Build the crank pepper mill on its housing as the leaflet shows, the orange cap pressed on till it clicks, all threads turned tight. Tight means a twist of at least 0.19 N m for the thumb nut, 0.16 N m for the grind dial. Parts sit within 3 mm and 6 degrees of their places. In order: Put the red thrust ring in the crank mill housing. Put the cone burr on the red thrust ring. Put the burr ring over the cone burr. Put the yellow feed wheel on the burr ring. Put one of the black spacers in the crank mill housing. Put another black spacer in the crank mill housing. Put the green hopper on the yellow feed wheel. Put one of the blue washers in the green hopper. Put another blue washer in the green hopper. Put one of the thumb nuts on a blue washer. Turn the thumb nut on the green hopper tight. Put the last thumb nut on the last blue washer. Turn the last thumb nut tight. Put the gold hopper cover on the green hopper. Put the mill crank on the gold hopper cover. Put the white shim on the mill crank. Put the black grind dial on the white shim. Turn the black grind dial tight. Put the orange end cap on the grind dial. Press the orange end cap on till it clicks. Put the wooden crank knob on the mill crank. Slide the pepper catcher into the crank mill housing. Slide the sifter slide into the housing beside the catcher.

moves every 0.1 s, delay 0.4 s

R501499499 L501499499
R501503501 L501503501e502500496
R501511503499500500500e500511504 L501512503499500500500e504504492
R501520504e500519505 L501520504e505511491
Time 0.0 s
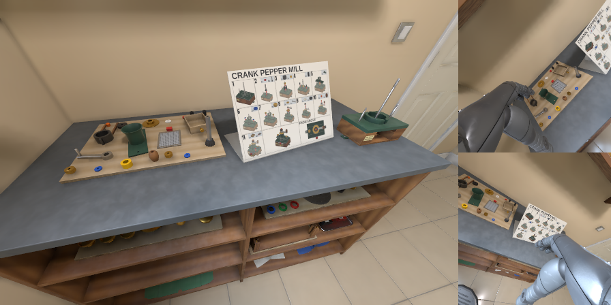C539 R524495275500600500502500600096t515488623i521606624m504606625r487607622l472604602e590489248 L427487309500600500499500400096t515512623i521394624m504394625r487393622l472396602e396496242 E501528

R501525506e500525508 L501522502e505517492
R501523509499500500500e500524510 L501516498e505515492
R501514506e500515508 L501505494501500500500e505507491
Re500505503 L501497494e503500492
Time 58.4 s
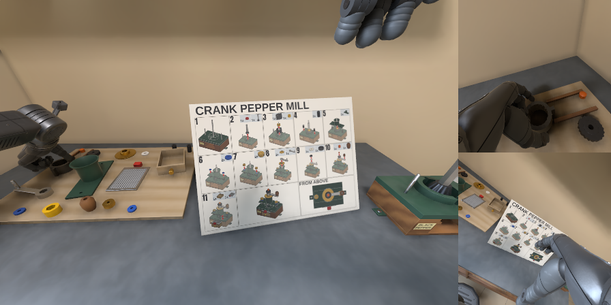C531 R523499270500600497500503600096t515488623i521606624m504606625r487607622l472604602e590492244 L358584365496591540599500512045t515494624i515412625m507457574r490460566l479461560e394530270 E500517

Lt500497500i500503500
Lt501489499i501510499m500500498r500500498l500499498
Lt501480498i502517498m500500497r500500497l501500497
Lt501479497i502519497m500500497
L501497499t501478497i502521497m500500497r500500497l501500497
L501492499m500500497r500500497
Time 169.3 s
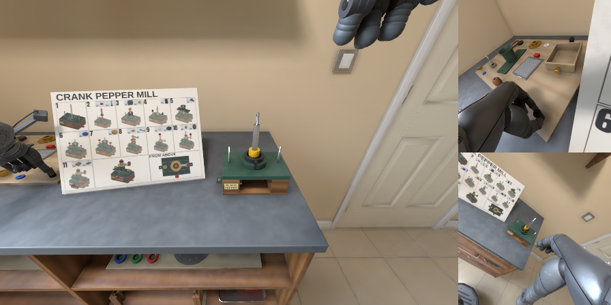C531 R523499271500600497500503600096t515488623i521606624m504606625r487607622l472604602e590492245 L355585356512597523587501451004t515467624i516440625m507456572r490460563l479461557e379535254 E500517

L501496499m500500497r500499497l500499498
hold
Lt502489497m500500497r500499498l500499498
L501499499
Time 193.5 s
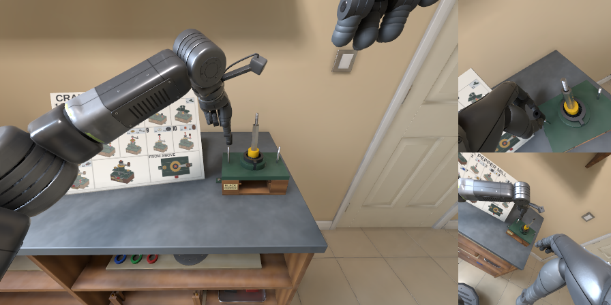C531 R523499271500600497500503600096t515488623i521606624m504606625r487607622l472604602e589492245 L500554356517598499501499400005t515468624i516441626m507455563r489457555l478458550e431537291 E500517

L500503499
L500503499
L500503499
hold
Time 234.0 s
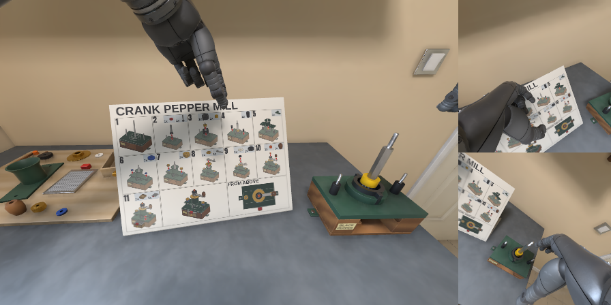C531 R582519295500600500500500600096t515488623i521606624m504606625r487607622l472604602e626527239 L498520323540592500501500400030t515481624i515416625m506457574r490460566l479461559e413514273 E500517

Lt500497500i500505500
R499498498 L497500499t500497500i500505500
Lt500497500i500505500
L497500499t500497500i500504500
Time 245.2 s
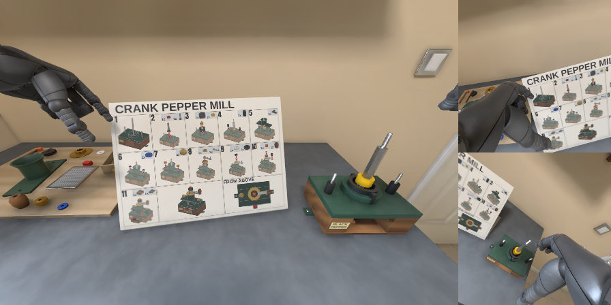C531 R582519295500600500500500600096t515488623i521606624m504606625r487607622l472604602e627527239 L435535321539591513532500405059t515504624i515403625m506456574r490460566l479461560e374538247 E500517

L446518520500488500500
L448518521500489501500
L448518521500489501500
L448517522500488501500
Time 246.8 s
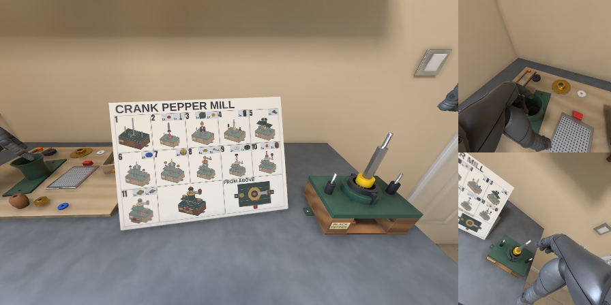C531 R582519295500600500500500600096t515488623i521606624m504606625r487607622l472604602e627526239 L353565352524591533581499442059t515504624i515403625m506456574r490460566l479461560e372548248 E500517

hold
hold
hold
hold
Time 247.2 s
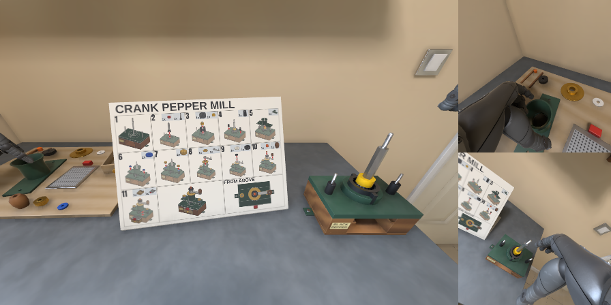C531 R582519294500600500500500600096t515488623i521606624m504606625r487607622l472604602e627526239 L346570355522591534584500446059t515504624i515403625m506456574r490460566l479461560e373549251 E500517

L503497500
hold
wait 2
L495504501
L490511503500499500500
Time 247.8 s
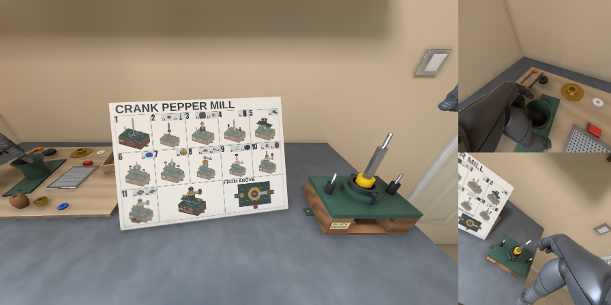C531 R582519295500600500500500600096t515488623i521606624m504606625r487607622l472604602e627526239 L346569355522591534584500446059t515504624i515403625m506456574r490460566l479461560e373549251 E500517

L491517503
L496518501
L499515499500500500500
L500510498
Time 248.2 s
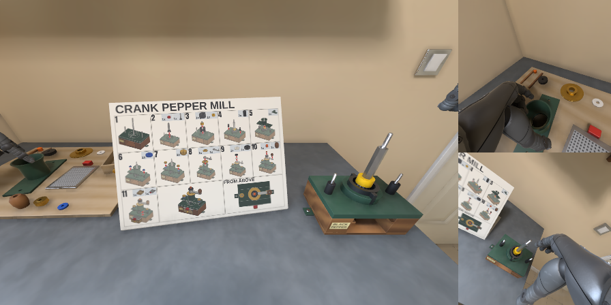C531 R582519295500600500500500600096t515488623i521606624m504606625r487607622l472604602e627526239 L345570356522591534584500446059t515504624i515403625m506456574r490460566l479461560e373549252 E500517

L501504499
L501501499
hold
hold
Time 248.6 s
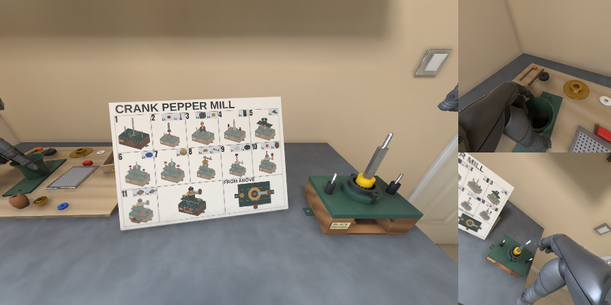C531 R582519295500600500500500600096t515488623i521606624m504606625r487607622l472604602e627526239 L343578357522591534585500447059t515504624i515403625m506456574r490460566l479461560e373552252 E500517

hold
hold
hold
L500498498
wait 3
Lt500496500i500503500
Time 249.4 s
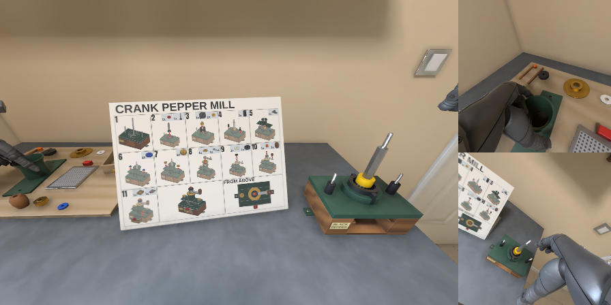C531 R582519295500600500500500600096t515488623i521606624m504606625r487607622l472604602e627526239 L343578357522591534585500447059t515504624i515403625m506456574r490460566l479461560e373552252 E500517

Lt500494500i500505500
hold
Lt500495500i500505500
Lt500495500i500505500
Lt500495500i500505500
Lt500495500i500505500
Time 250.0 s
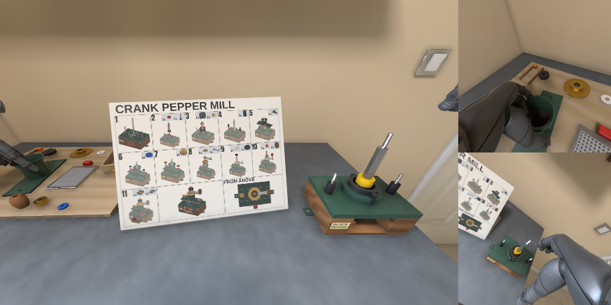C531 R582519295500600500500500600096t515488623i521606624m504606625r487607622l472604602e627526239 L343578356522591534585500447051t515498624i515408625m506456574r490460566l479461560e373552252 E500517

Lt500495500i500505500
Lt500495500i500505500
Lt500496500i500499500
Li500504500
Lt501489500i501512500m500500498r500500498l500500498
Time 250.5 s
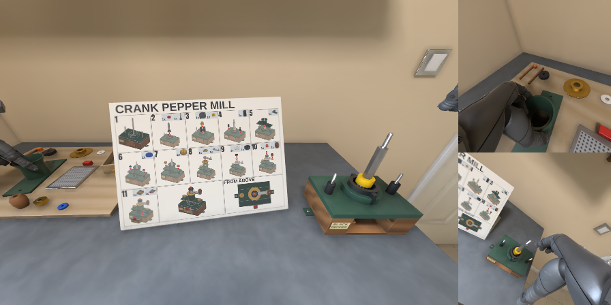C531 R582519295500600500500500600096t515488623i521606624m504606625r487607622l472604602e627526239 L343578357522591534585500447043t515493624i515414625m506456574r490460566l479461560e373552252 E500517

Lt501482498i501520498m500500497r500500497l501500497
Lt502480498i502520498m500500497
L501497499t502478497i502521497m500500497r500500497l501499497
L501491499m500500497r500500497
L504483498500501500500t501479497m500500497l500500498
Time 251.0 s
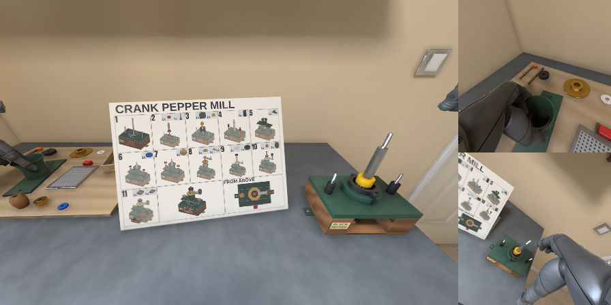C531 R582519295500600500500500600096t515488623i521606624m504606625r487607622l472604602e627526239 L343578357522591534585500447036t515488624i515419625m506456572r490460564l479461558e373552252 E500517

L513471497500504500500m500500497r500500497l500500498e502489499
L524462494500508500500e501487497
L535456492500511500500m500500497r500499497l500499498e500486495
L542455490500514500500
L545456489500515500500t503479497m500500497r500499498l500499498
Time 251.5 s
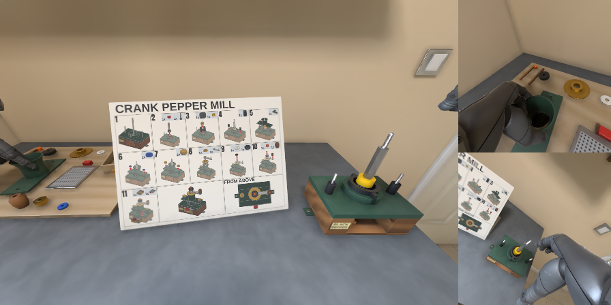C532 R582519294500600500500500600096t515488623i521606624m504606625r487607622l472604602e627526239 L344575356522591534584500446035t515488624i515419625m506456568r490460561l479460555e373551251 E500517

L546456490500515500500
L546456490500515500500
L546456490500515499500m500499499r500499499l500499499
L546456489500515499500e508483505
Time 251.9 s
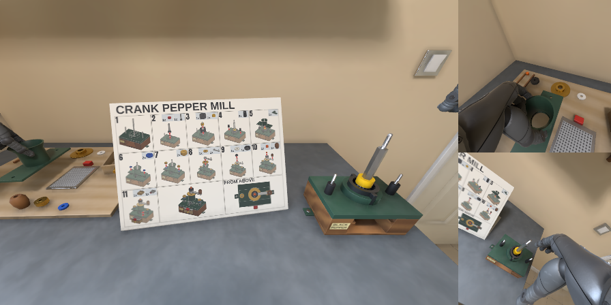C531 R582519295500600500500500600096t515488623i521606624m504606625r487607622l472604602e627527239 L355562354526592531577500436035t514488624i515419625m506456565r490459558l478459553e373547250 E500517

L546457489500515500500e510480507
L545456490500515500500r499499499e513479509
L545457490500515500500e515481512
L545456491500515499500e518478514
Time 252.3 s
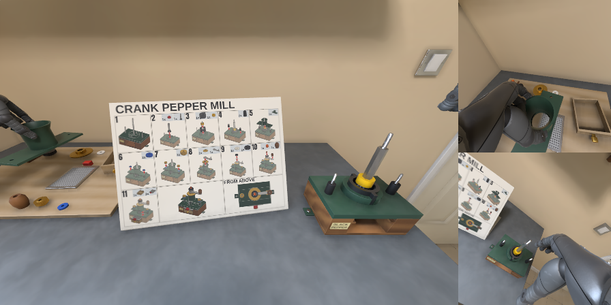C531 R582519295500600500500500600096t515488623i521606624m504606625r487607622l472604602e627526239 L376543349533591524560499420036t515488624i515419625m506455563r490458557l478458551e375541251 E500517

L546456490500516500500e520477512
L546457489500515500500e522476512
L547458489500515500500e525474513
L549464489500516500500
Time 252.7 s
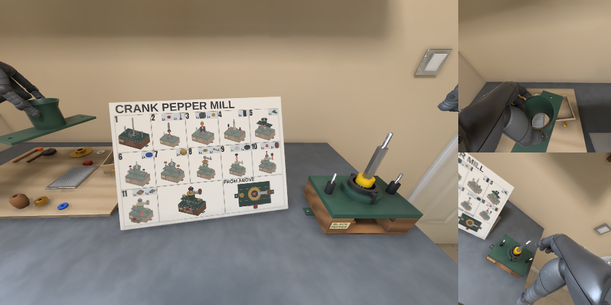C531 R582519295500600500500500600096t515488623i521606624m504606625r487607622l472604602e627526239 L394527346537592517542500409036t515488624i515419625m506455563r490457556l478458551e380532255 E500517

L553471489500518500500
L557482488500519499500
L559491487500520499500
L559502487500520500500e510501510
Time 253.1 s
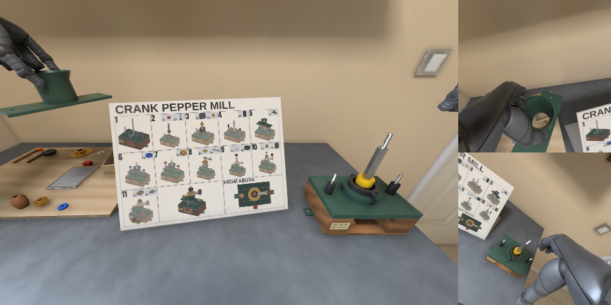C531 R582519295500600500500500600096t515488623i521606624m504606625r487607622l472604602e627526239 L412511342539592509522500403036t515488624i515419625m506455563r490457556l478458551e389522260 E500517

L559507487500520500500e509503510
L559510487500519499500e510504513
L559511487500519499500e513506516
L559512487500519500500e516506517
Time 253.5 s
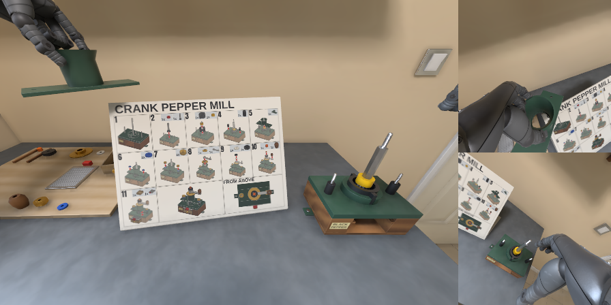C531 R582519294500600500500500600096t515488623i521606624m504606625r487607622l472604602e627526239 L431505337541591499500500400036t515488624i515419625m506455563r490457556l478458551e395520264 E500517

L559512487500520500500e520505519
L559511487500520499500e523505520
L559511487500520499500e526503519
L558511487500519499500e529503519
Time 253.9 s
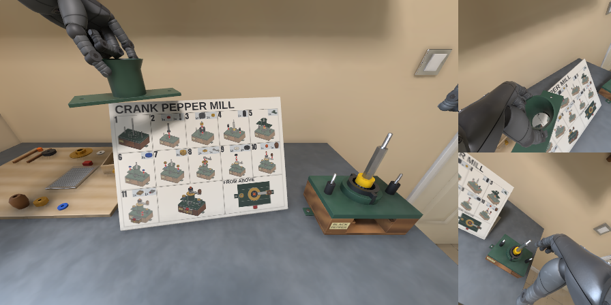C531 R582519294500600500500500600096t515488623i521606624m504606625r487607622l472604602e627526239 L455510332539591489473500404036t515488624i515419625m506455563r490457556l478458551e398522269 E500517

L555510488500518500500e531502517
L545508490500515500500
L534505492500511499500
L518502494500506499500
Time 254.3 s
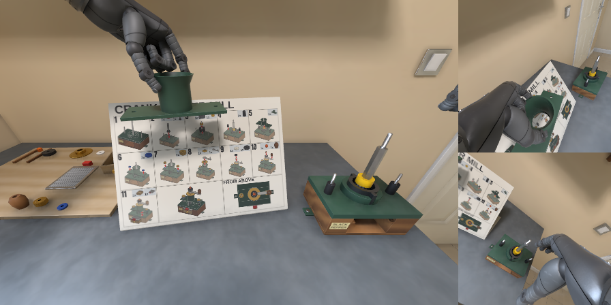C531 R582519294500600500500500600096t515488623i521606624m504606625r487607622l472604602e627526239 L481516326534591478445500416036t515488624i515419625m506455563r490457556l478458551e410523278 E500517

hold
hold
hold
hold
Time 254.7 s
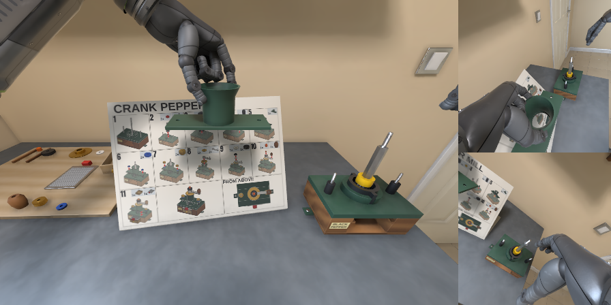C532 R582519294500600500500500600096t515488623i521606624m504606625r487607622l472604602e626526239 L497519323529591472431499427036t515488624i515419625m506455563r490457556l478458551e418524282 E500517

hold
hold
L498499499
L497499499
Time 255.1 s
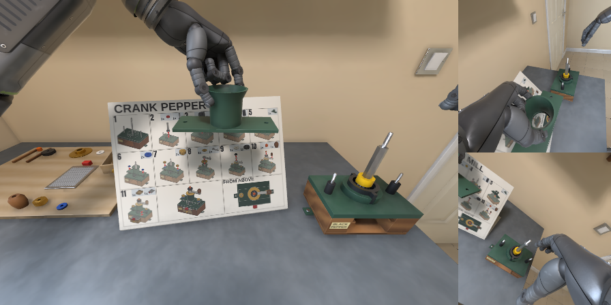C532 R582519294500600500500500600096t515488623i521606624m504606625r487607622l472604602e627526239 L499519322529591471430500429036t515488624i515419625m506455563r490457556l478458551e419524283 E500517

hold
hold
hold
hold
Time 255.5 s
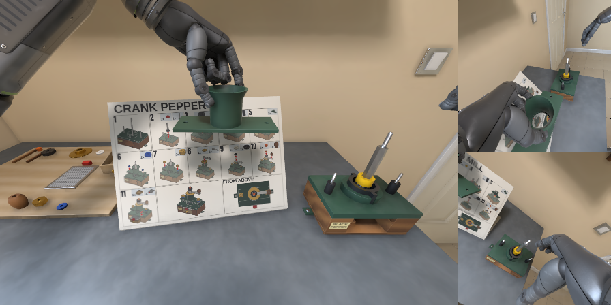C532 R582519294500600500500500600096t515488623i521606624m504606625r487607622l472604602e626526239 L499520322529591471430500429036t515488624i515419625m506455563r490457556l478458551e419524283 E500517

B500495500
B500486500
B500475500
B501465499
B501456499
B501448499
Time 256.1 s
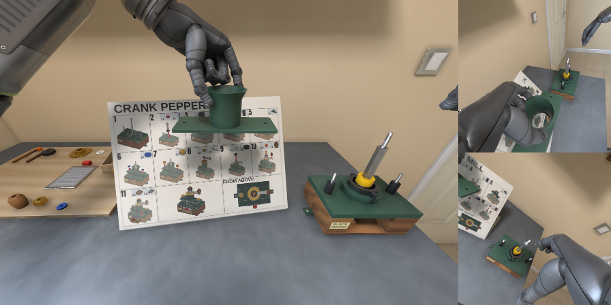C532 R582519294500600500500500600096t515488623i521606624m504606625r487607622l472604602e627526239 L499520323529591471430500429036t515488624i515419625m506455563r490457556l478458551e419524282 E500517

B500442500
B501438499
B501435499
B501434499
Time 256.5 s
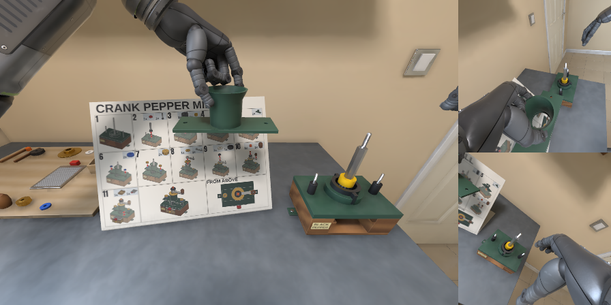C532 R582519294500600500500500600096t515488623i521606624m504606625r487607622l472604602e627526239 L499520323529591471430500429036t515488624i515419625m506455563r490457556l478458551e419524283 E500517

B501435500
B501438499
B501443499
B500447499
